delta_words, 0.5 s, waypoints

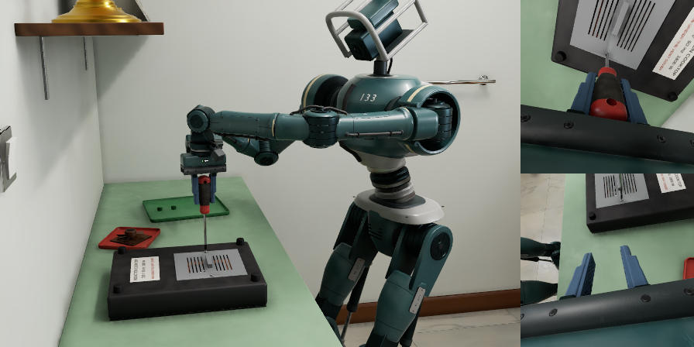R -159 428 1735, 20 65 -74, -97 -1 -26, 36. L -149 445 1478, 0 100 0, -95 0 -32, 31. Base. Camera 659, 0 25 97, 100 1 0

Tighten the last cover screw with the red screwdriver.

R right 0 L left 2 down 11 near 1 cw 12 close 31 B500500500
